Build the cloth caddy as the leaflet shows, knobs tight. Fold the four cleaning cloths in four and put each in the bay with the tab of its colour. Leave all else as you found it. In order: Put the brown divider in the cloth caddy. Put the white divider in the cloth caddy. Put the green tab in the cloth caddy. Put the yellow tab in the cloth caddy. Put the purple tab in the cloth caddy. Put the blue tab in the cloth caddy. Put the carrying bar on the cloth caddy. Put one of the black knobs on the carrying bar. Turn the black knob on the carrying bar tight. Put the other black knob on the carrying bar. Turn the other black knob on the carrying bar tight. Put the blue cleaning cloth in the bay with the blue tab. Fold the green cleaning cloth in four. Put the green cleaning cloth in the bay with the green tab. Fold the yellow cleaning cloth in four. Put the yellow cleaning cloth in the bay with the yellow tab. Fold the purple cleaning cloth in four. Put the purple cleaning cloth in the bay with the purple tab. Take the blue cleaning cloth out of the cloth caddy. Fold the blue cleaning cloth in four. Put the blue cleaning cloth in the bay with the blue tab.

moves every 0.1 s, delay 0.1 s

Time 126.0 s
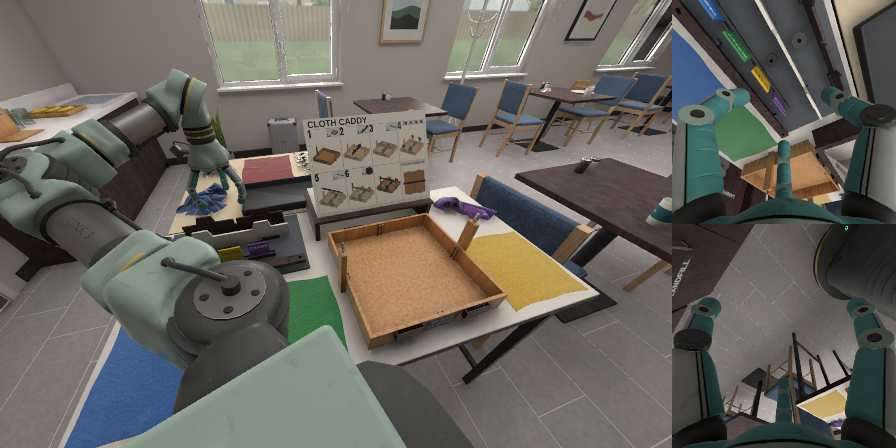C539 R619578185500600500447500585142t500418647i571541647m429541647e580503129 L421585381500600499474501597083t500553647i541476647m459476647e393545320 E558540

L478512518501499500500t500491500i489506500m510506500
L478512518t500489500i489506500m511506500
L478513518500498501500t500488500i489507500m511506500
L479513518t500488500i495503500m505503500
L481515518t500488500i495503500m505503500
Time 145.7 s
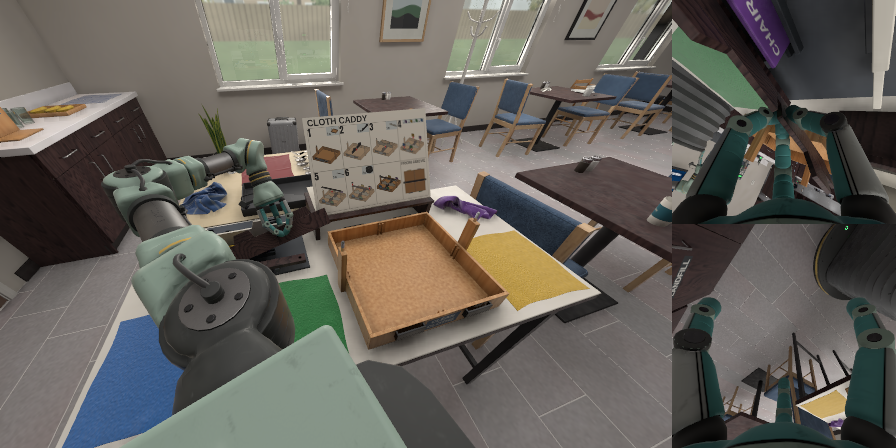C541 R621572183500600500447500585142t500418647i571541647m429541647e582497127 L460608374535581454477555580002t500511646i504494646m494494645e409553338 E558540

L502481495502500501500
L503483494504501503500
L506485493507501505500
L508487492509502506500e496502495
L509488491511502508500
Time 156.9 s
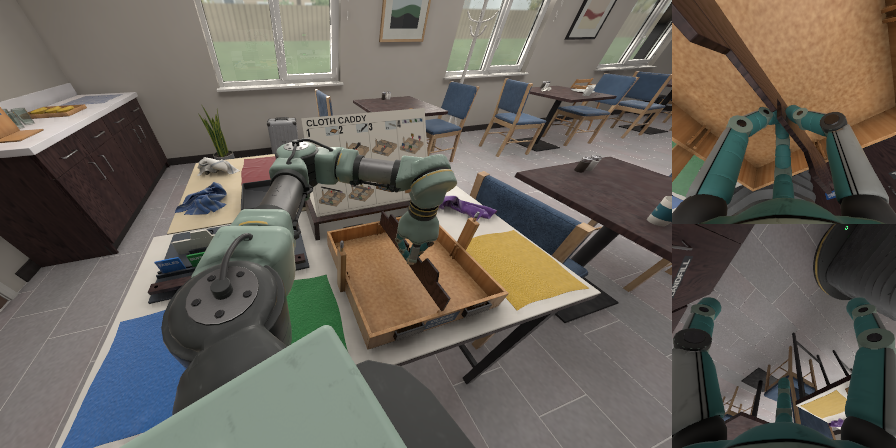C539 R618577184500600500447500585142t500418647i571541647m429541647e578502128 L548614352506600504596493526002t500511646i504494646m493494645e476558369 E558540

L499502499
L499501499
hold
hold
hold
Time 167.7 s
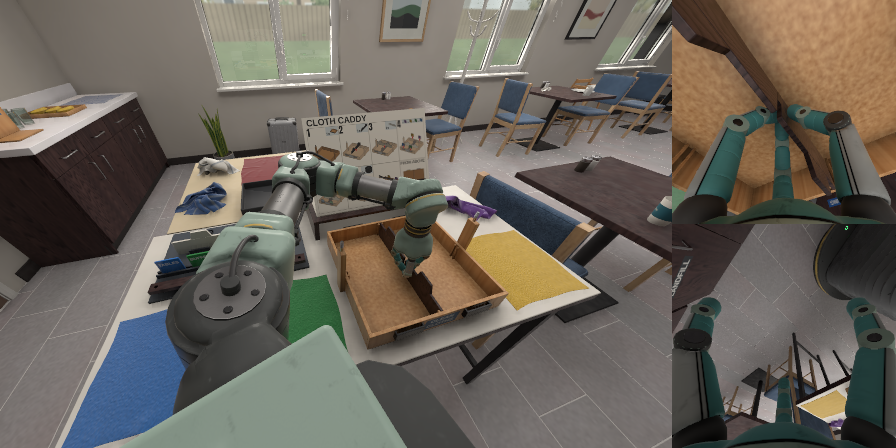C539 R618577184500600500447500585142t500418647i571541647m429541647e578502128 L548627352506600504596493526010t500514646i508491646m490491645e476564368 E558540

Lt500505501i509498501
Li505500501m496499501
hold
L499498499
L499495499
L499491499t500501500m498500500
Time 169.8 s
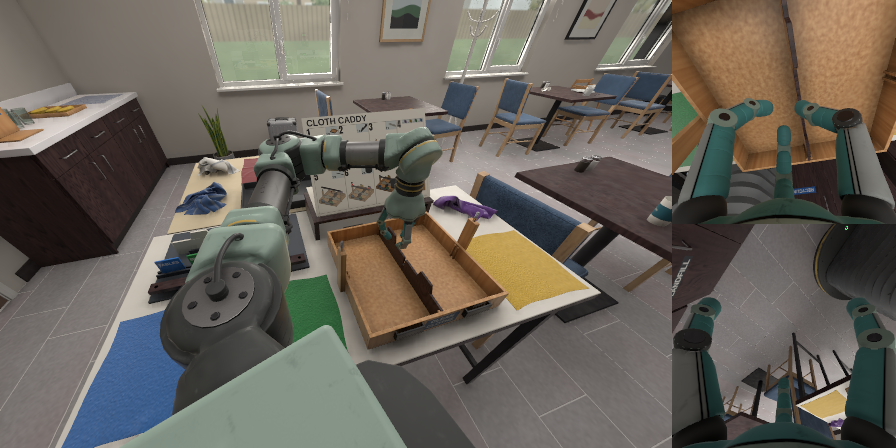C539 R618577184500600500447500585142t500418647i571541647m429541647e578502128 L538605362501600501581498559030t500523647i520489647m480488646e468554369 E558540

L471491510500476501500
L469494508500476501500
L468495507500477500500
L467496507500476500500
L467497506500476500500
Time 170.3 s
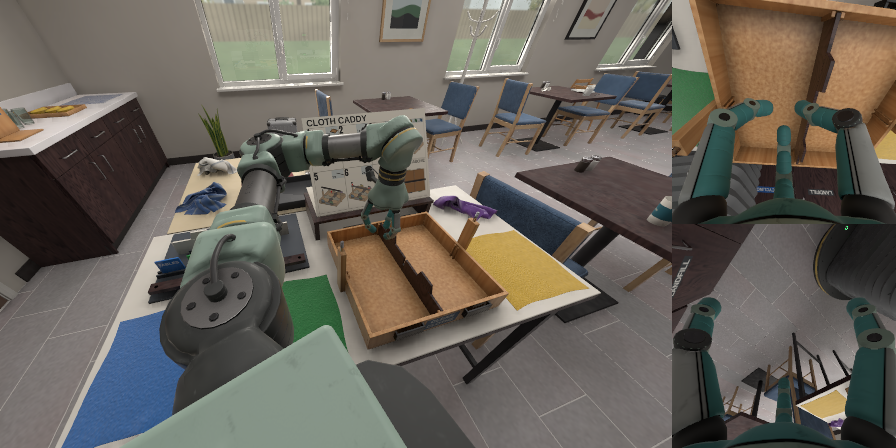C539 R618577184500600500447500585142t500418647i571541647m429541647e578502128 L527601366500600500556500583030t500523647i520489647m480489646e456554367 E558540

L467497506500476500500
R499499499 L468497506500476500500
L468496506500476500500
L468496506500476500500
L467496505500476500500
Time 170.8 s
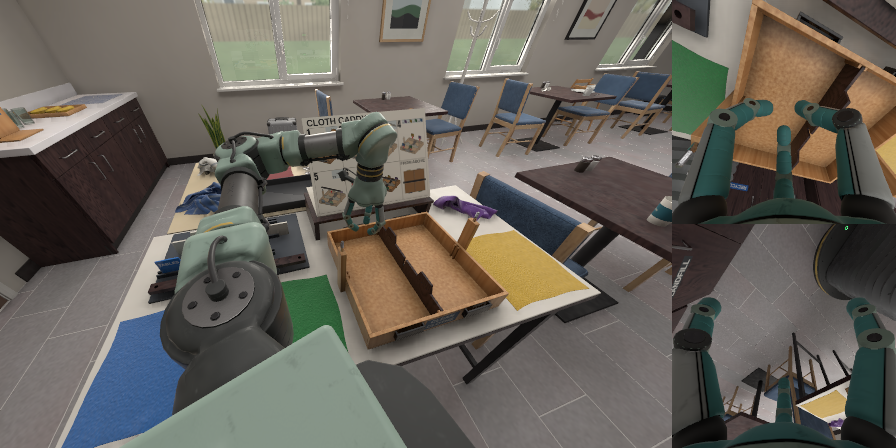C539 R618577184500600500447500585142t500418647i571541647m429541647e578502128 L515601369501600500528500596030t500523647i520489647m480489646e444554364 E558540

L466497505500477501500
L462497503500478501500
L458497502500480500500
L451496500500483500500
L445496497500486500500
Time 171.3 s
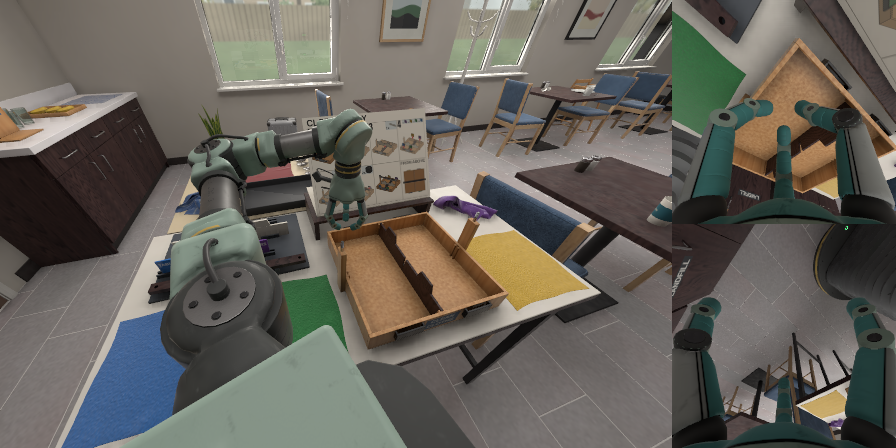C539 R618577184500600500447500585142t500418647i571541647m429541647e578502128 L503600370500600500501500600030t500523647i520489647m480488646e435554360 E558540

L440496495500488500500
L438497494500489500500e449503466
L437497494500489500500e451504463
L437497494500489500500e453505460
L436498494500489501500e455504457
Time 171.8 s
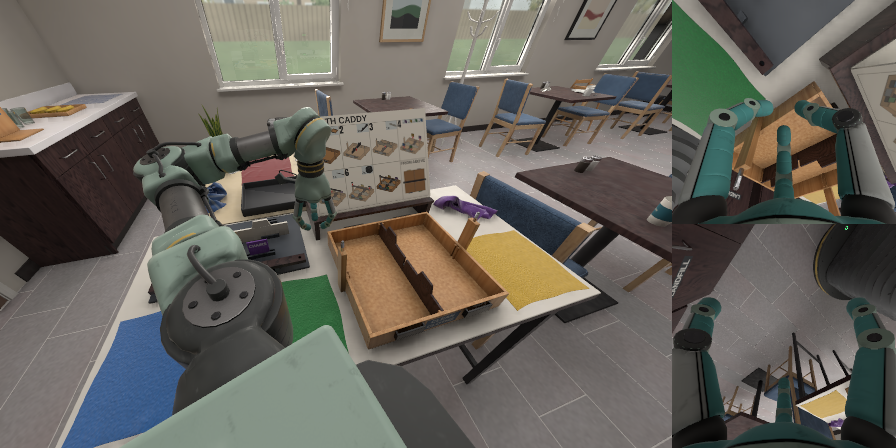C539 R618577184500600500447500585142t500418647i571541647m429541647e579502128 L479599369500600500483500599030t500523647i520489647m480488646e412555345 E558540

L436499496500489501500
L437501499
L438502504500495500500
L438504508
L438505511
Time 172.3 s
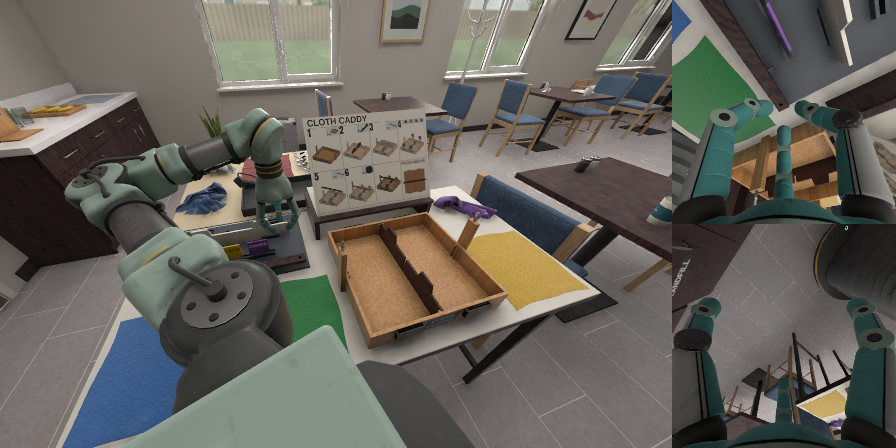C539 R618577185500600500447500585142t500418647i571541647m429541647e579502129 L458599369500600500472500596030t500523647i520489647m480488646e400555332 E558540

L438506512e480497467
L438506513
L438507513
L438507514
L438507513
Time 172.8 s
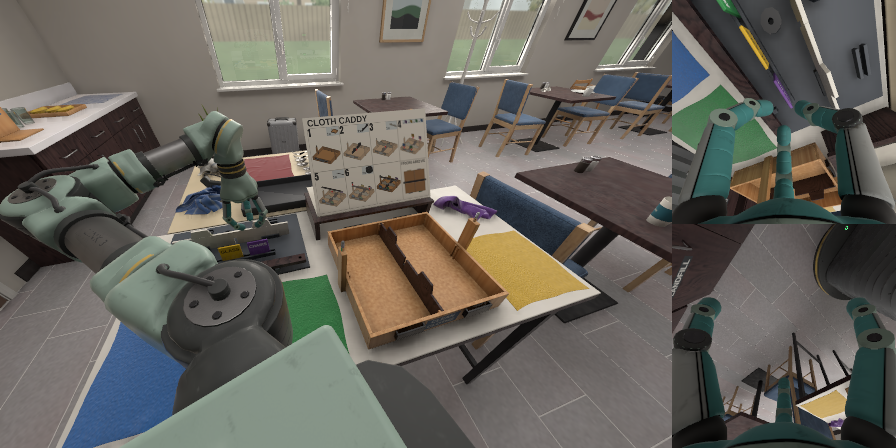C539 R619577185500600500447500585142t500418647i571541647m429541647e579502129 L435602374501600500472500596030t500523647i520489647m480488646e392553319 E558540

L439506513
L443506512e495499489
L448506511
L456505509
L465503507
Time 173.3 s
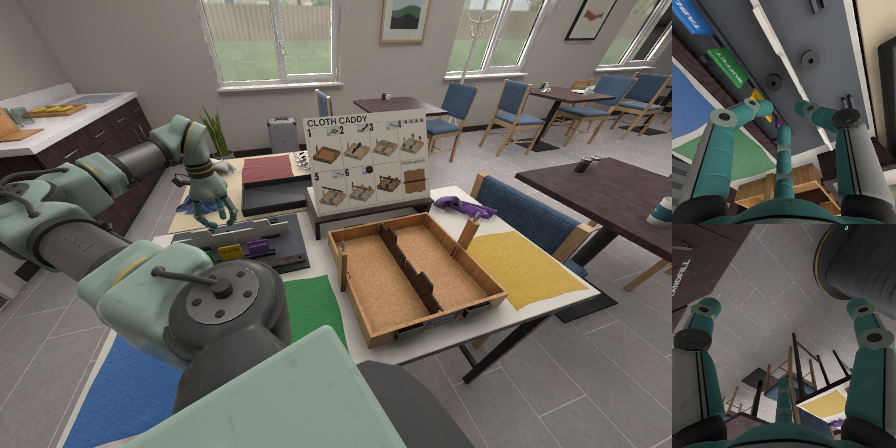C539 R619577185500600500447500585142t500418647i571541647m429541647e579502129 L413605379501600500472500596030t500523647i520489647m480488646e389552313 E558540

L477502504
L487500502
hold
hold
hold
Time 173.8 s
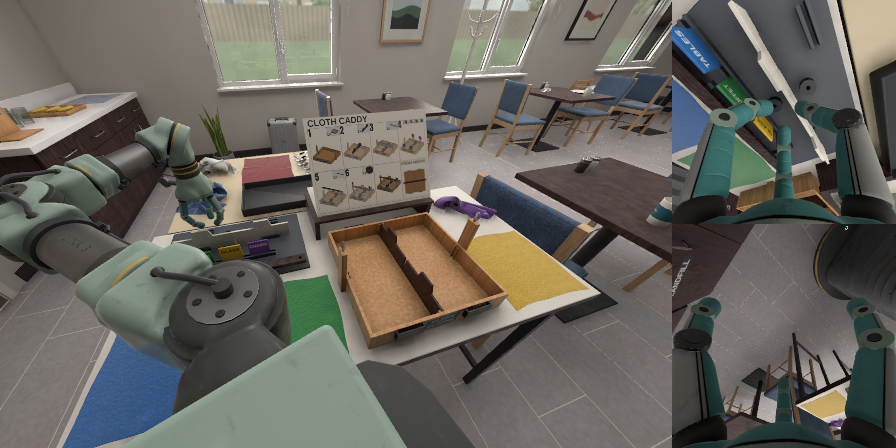C539 R619577185500600500447500585142t500418647i571541647m429541647e579502129 L404606381500600500472500596030t500523647i520489647m480488646e389552313 E558540

hold
L502501500
L504504500
L506508501
L508512502i499500500
L510515502
L511518503
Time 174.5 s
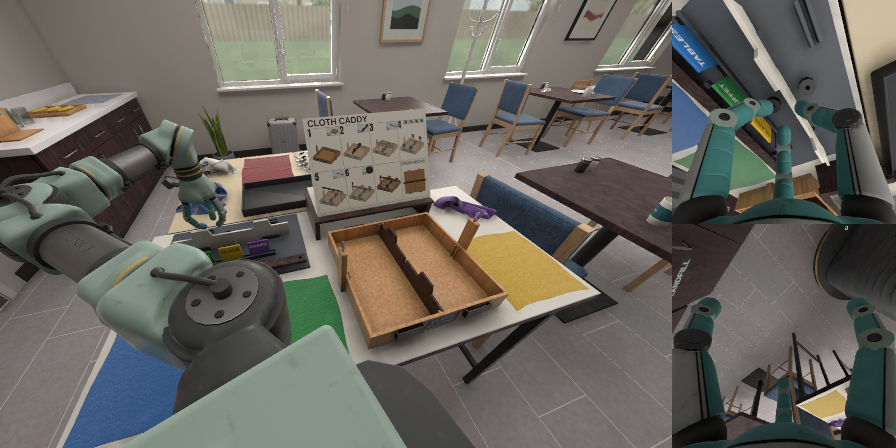C539 R619577185500600500447500585142t500418647i571541647m429541647e579502129 L405608382500600500472500596030t500523647i520489647m480488646e389553313 E558540

L511520503
L510521503
L508522502e502517503
L506522501
L504521500
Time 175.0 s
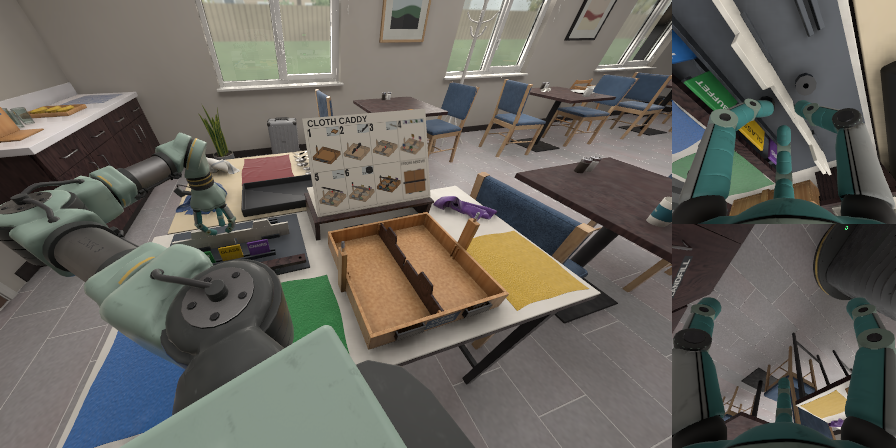C539 R619577185500600500447500585142t500418647i571541647m429541647e579502129 L410617383500600500472500596029t500523647i519489647m480488646e390559316 E558540

L503520499
L501516499
L501513499
hold
hold
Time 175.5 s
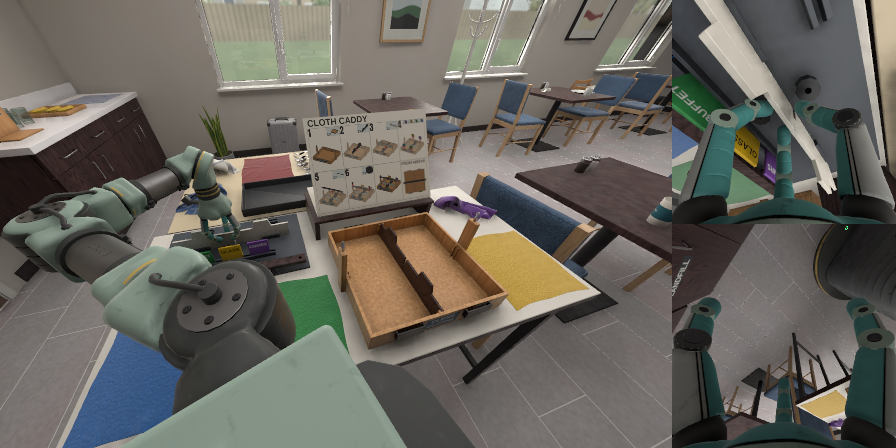C539 R619577185500600500447500585142t500418647i571541647m429541647e579502129 L411624383500600500472500596029t500523647i519489647m480488646e391562316 E558540

hold
L499499499
L499499499
hold
Lt500495500i497502500m503502500
Li496503500m504502500
Lt500494500i496503500m504502500
